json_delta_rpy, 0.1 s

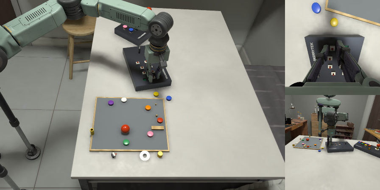R 831 17 52, 0 0 -100, -99 -15 0, 22. Camera 649 -707 789, 13 64 -76, 99 -11 7

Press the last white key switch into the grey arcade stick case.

{}
